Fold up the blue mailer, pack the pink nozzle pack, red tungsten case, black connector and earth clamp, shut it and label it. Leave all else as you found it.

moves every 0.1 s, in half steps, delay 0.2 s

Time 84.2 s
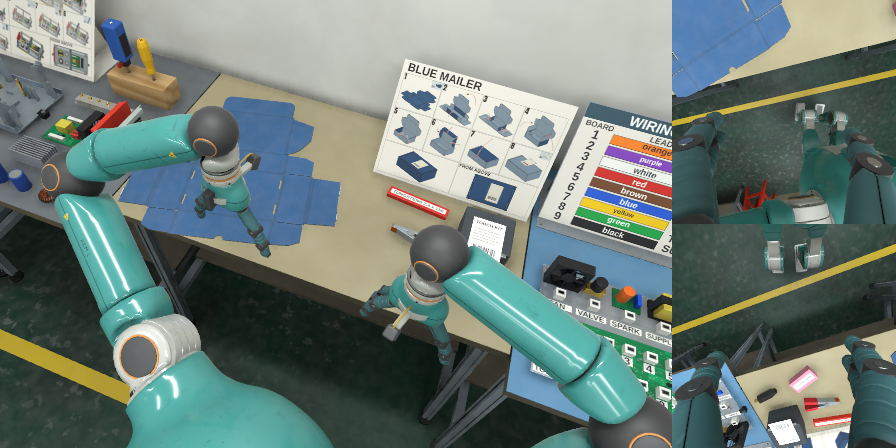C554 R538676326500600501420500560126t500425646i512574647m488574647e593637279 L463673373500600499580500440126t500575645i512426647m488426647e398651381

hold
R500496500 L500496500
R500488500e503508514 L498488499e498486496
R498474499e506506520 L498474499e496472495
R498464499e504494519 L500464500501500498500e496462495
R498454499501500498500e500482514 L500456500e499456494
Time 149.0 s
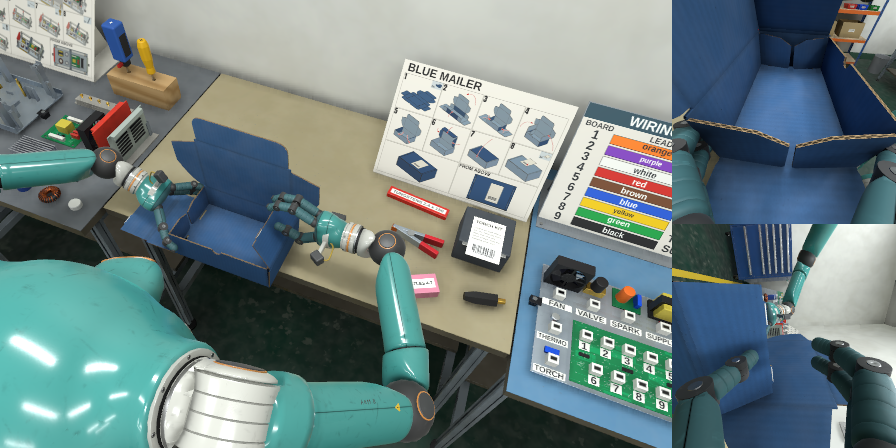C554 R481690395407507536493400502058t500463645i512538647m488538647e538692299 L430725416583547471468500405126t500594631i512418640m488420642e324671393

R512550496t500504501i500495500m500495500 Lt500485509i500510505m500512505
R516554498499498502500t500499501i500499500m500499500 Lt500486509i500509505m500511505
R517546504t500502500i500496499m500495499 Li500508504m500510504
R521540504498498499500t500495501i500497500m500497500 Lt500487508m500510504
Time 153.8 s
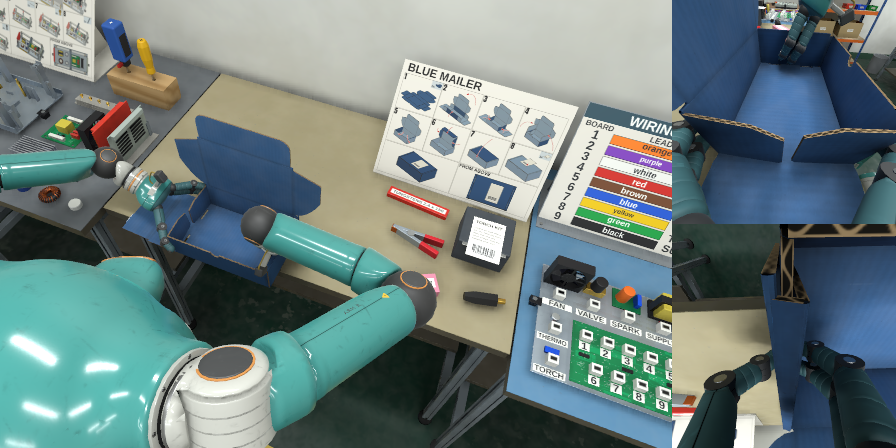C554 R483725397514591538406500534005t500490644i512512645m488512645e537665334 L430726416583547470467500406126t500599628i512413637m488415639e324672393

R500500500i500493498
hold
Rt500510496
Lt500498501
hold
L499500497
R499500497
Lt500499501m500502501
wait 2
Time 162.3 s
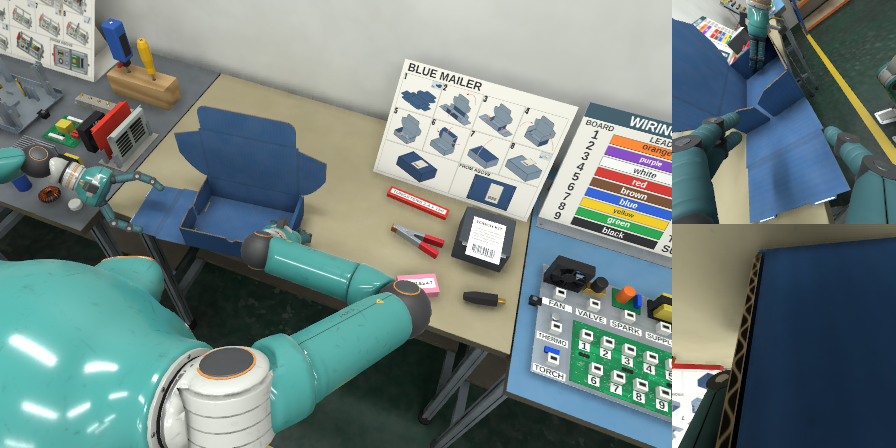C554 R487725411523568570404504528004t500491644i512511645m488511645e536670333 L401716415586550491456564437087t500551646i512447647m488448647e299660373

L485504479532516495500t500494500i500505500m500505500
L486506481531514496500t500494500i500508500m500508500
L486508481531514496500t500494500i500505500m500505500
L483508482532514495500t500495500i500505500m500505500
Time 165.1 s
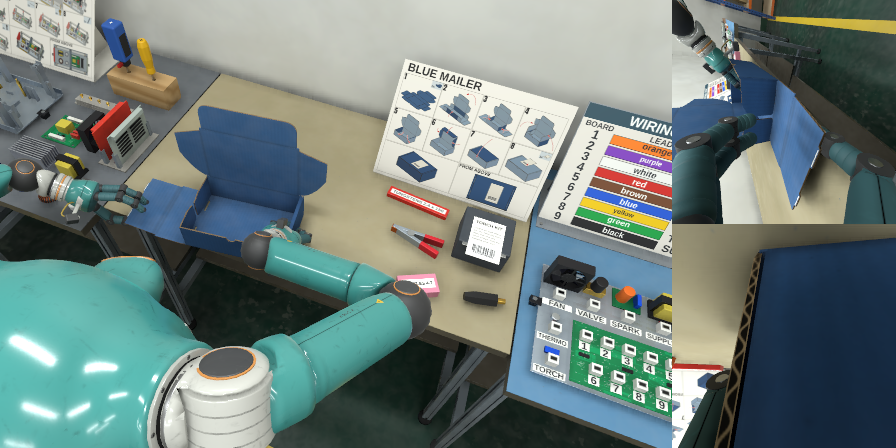C554 R487725411523568570404504528004t500490644i512511645m488511645e536670332 L396718419588547493453588496061t500540645i512462646m488462646e299668370

L544446550471510512500t500498500
L550450556474510514500
L551458554485508509500
L548466550495506504500t500497500
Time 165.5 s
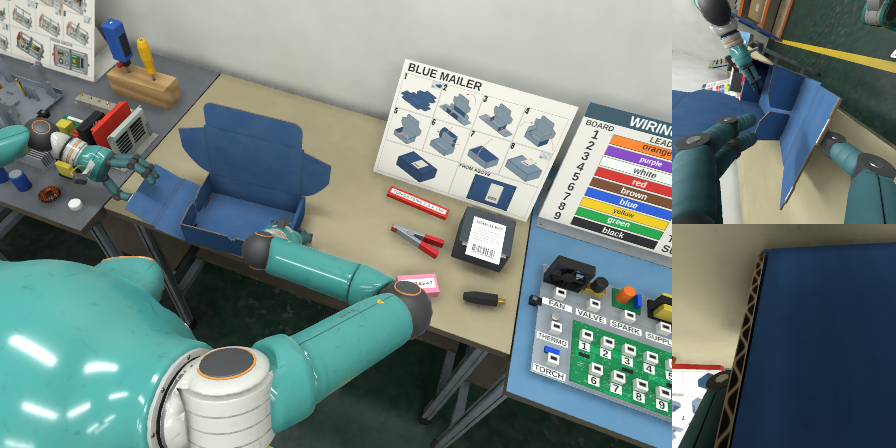C554 R487725411523568570404503528004t500490644i512511645m488510645e536670332 L404707429584549476447582480062t500541645i512462646m488462646e312665386

L543474547501504498500t500497500
L537478543500502496500t500497500e548498533
L531482525498500489500t500497500e529504518
L531480508499496480500t500497500e512514503
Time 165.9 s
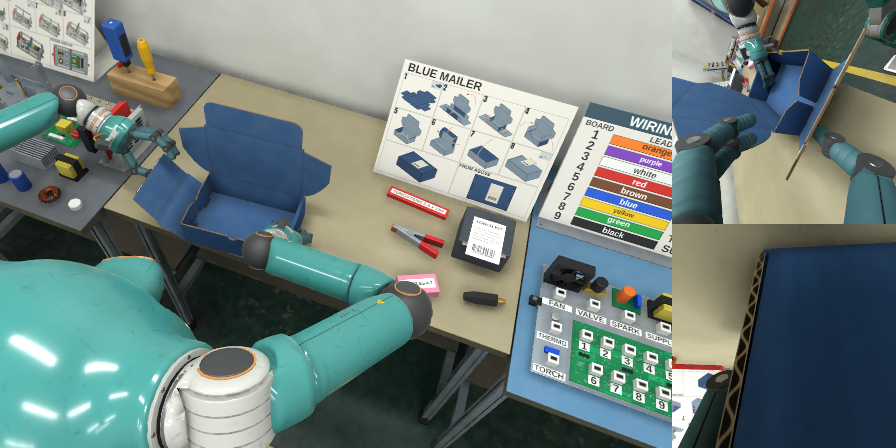C554 R487725411523568570404503528004t500490644i512511645m488510645e536670332 L414700439582549470444580478061t500540645i512462646m488462646e324665396

L531480496502496475500t500497501e504526491
L532480492506496473500t500498501m500499501
L533488486510498470500
L532490480513498468500t500499500m500499501
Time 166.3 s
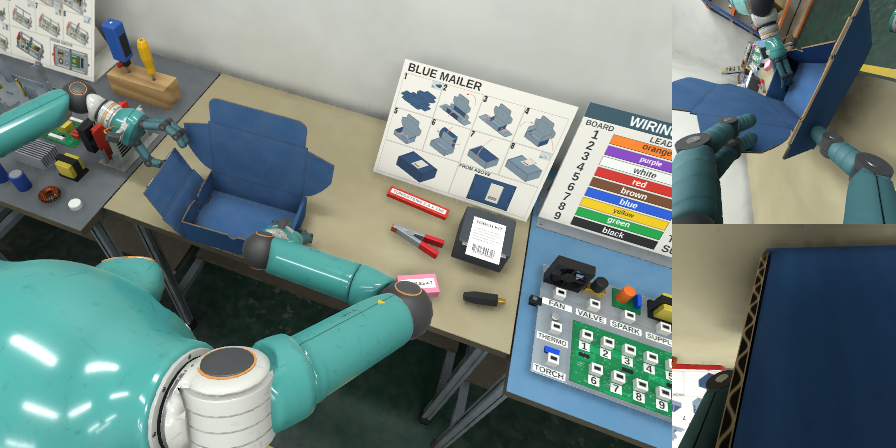C554 R488725411523568570404503528004t500490644i512511645m488510645e536670332 L420695440589537471457587478059t500538646i512462646m488463646e326670395

L529494462518500469500
L523496443521500468500
L515500436522500469500m500500499
L510502440524500475500t500500499e483544453
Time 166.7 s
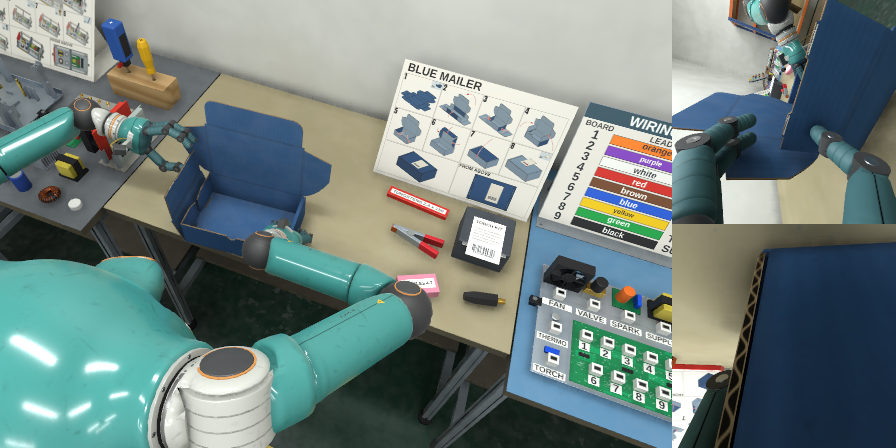C554 R487725411523568570404504528004t500490644i512511645m488511645e536670332 L427692434595519475478597488059t500538646i512462646m488461647e325680388

L507502464515500484500t500501499e489524474
Le498508492
Lt500502500
hold
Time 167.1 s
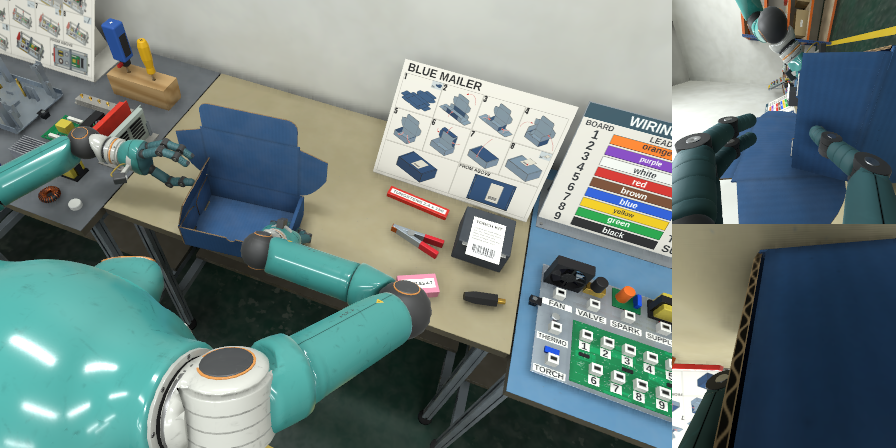C554 R487725411523568570404504528004t500490644i512511645m488511646e536670333 L429692424597507478493600501059t500538645i512462646m488461646e322686381

Lt500502500
L501512498t500496500i500505500m500505500
L498536499
L496550502t500495500m500505500
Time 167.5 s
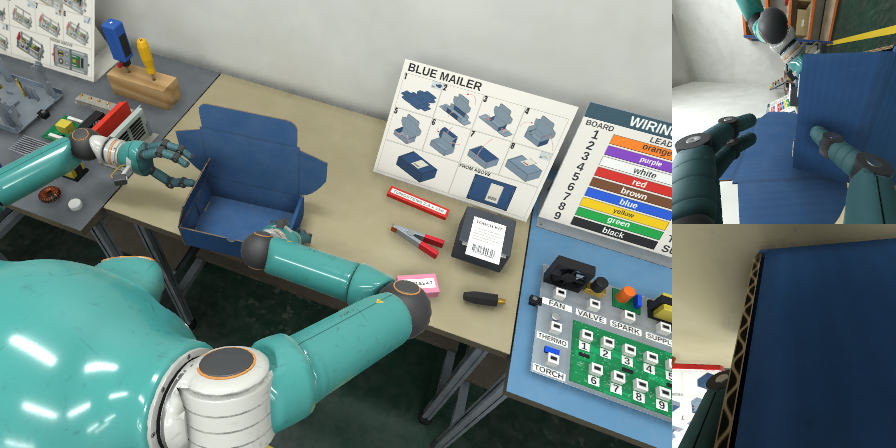C554 R487725411523568570404504528004t500490644i512511645m488511646e536670333 L429692424597507477493600501060t500538645i512462646m488461646e322687381

L493548507t500498501i500504500m500505500
L490540512t500497500i500504500
L483536515501500503500t500493499i500509499m500509499
L486534515503500509500t500504501i500502500m500502500
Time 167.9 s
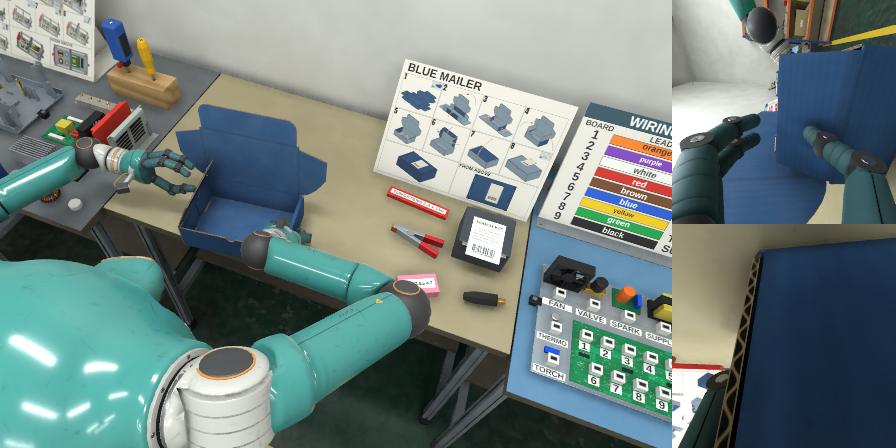C554 R487725411523568569404504528004t500490644i512511645m488511646e536670333 L427701425597507477494600501044t500528644i512467646m488467646e325691379

L495530511505500522500t500507502
L503522509507500530500t500504502i500500501m500500501
L507512504508500532500m500501501e484454528
L510506499508500532500t500498500i500502500m500502500
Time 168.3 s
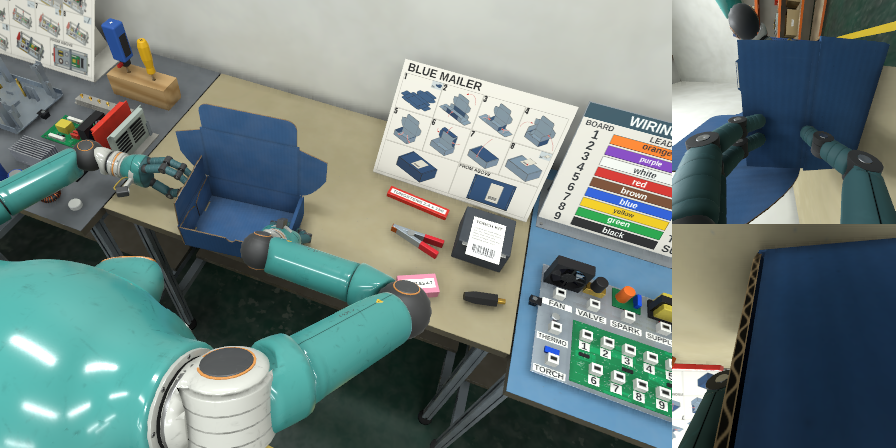C554 R487725411523568569404504528004t500490644i512511645m488511646e536670333 L425709427596518477483598504042t500530645i512471646m488471646e324687382

L511504498507500533500i500502500m500502500
L511504498507500533500m500502500
L511506498507500533500m500502500
L511506498508500532500
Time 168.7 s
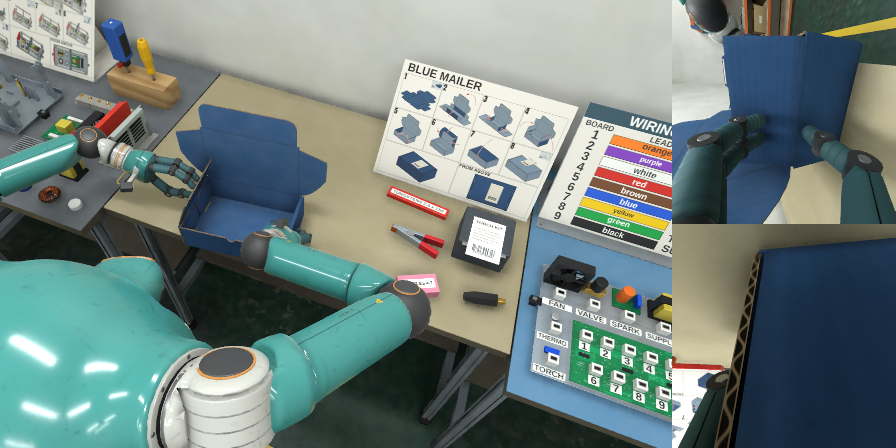C554 R487725411523568569404504528004t500490644i512511645m488511646e536670333 L427710428589541479460591509040t500529646i512472647m488471647e322677388

L511506498508500532500m500503500
L511508498507500533500t500498500i500502500m500502500
L511510498507500533500t500495499i500505499m500504499
L511512498507500530500t500491498i500508498m500507498e524462530
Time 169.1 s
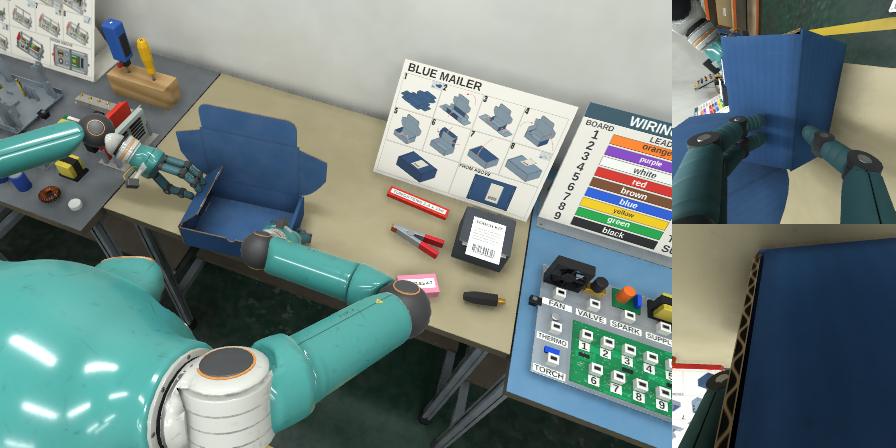C554 R487725411523568569404504528004t500490644i512511645m488511646e536670333 L428711427577561482440579514040t500529645i512471647m488472647e324668394

L510512499507500530500t500501500i500502500m500502500
L508512498508500532500t500503501
L510512499508500532500
L513512499507500533500
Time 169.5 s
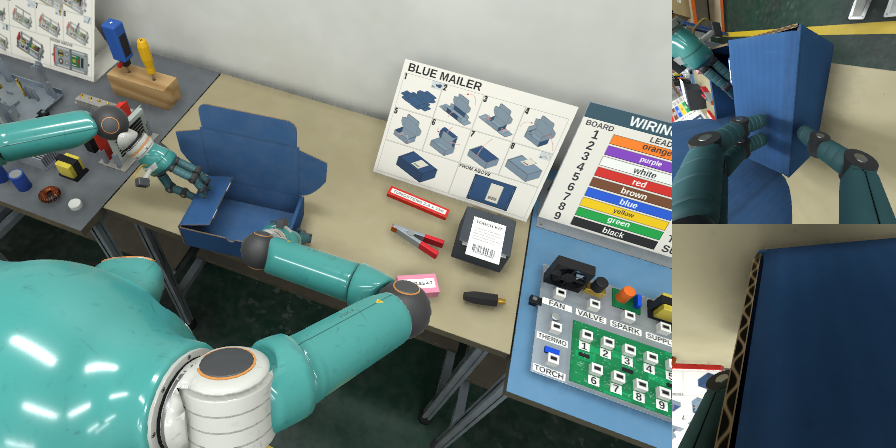C554 R487725411523568569404504528004t500490644i512511645m488511646e536670333 L430714427558580486422560519035t500526645i512474646m488474646e329661400

L513512499507500533500
L510512499507500530500i500501500m500501500
L507514500507500526500
L504516500506500523500
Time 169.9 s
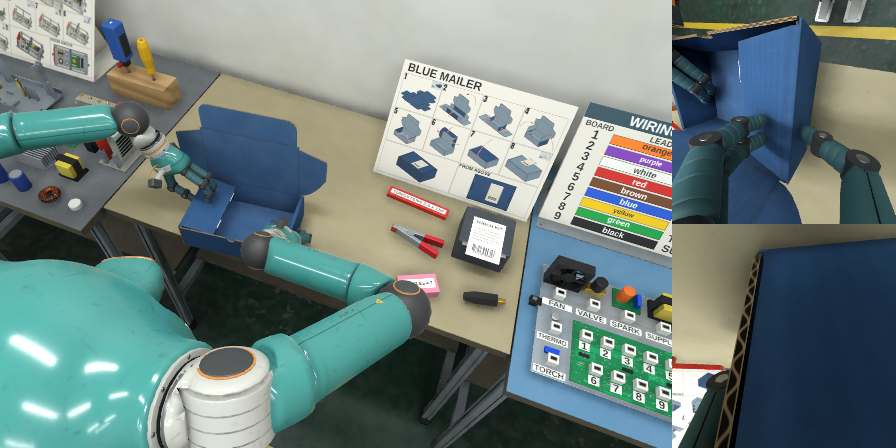C554 R487725411523568569404504528004t500490644i512511645m488511646e536670333 L432716426541591490412542521036t500527646i512474647m488474647e339657406

L503516499505498522500i500501500
L503518499505500522500t500498500i500502500m500502500
L503522499504500519500t500494498i500504499m500504499
Rm500482491 L503524499502500518500
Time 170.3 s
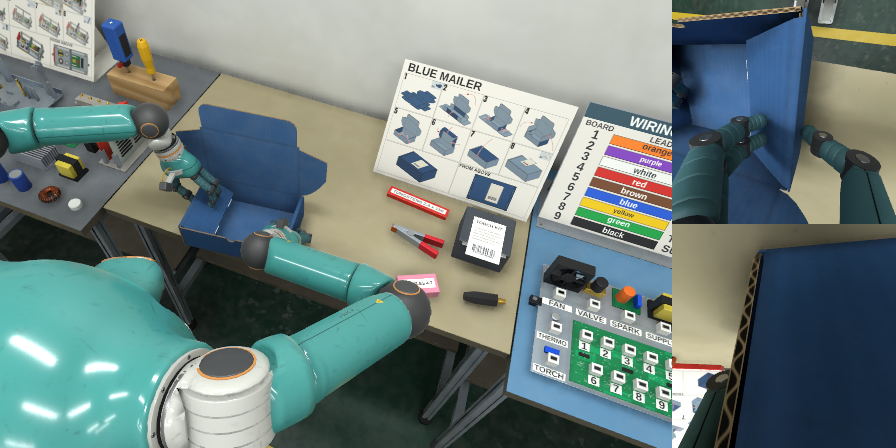C554 R487725411523568569404504528004t500490644i512511645m488511646e536670333 L432719426523597495405523523036t500527646i512474646m488474646e347655408

L502524501502500518500t500501500i500501500m500500501
L503522499504500517500t500498500i500502500m500502500
L501524498505500515500t500495500i500503500m500504500
L500522500503500514500t500494499
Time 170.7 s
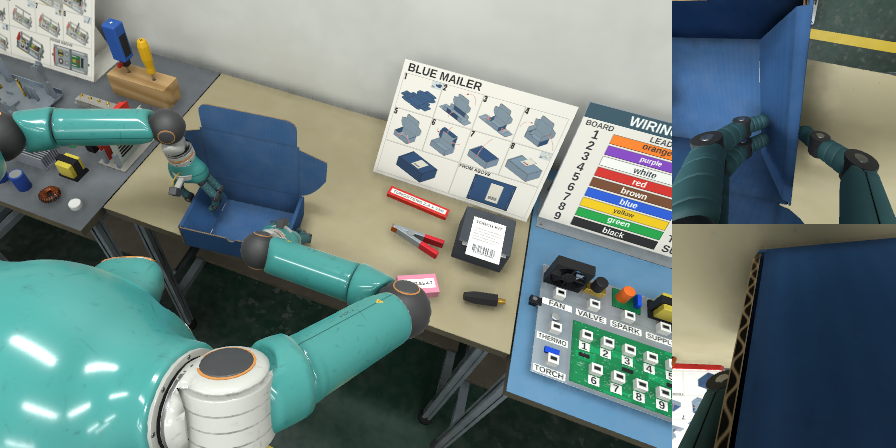C554 R487725411523568569404504528004t500490644i512511645m488511645e536670333 L433723426511599497403512523032t500524645i512476646m488475646e354656409

L500522500503500514500t500494498i500505499m500504499
L500518500508500510500t500493498i500506499m500505499
L496508500514500500500t500493498i500506499m500505499
L489504498523502491500t500493498m500506499
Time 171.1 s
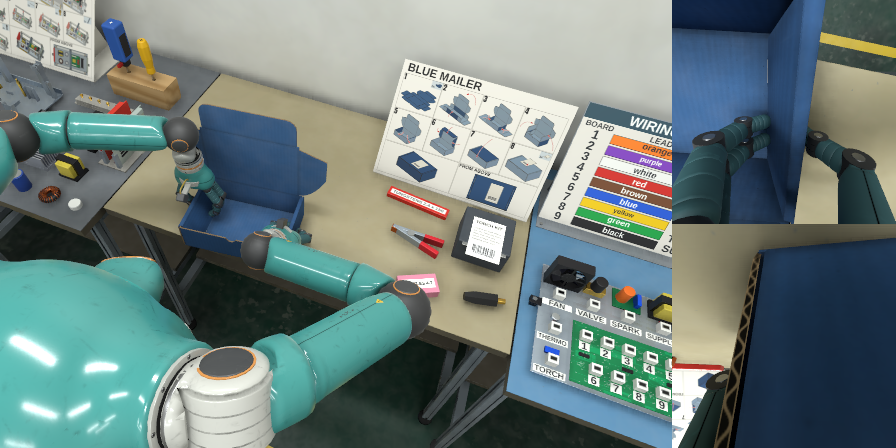C554 R487725411523568569404504528004t500490644i512511645m488511645e536670333 L432727426501600501403501523025t500521644i512479645m488479646e359656410

L487502499525502487500t500492498i500507499
L487502499525500490500i500508498m500508498e464496496
L488502500528498494500t500493497i500510497m500509497e478496498
L491502499528498497500t500492498i500512497m500511497
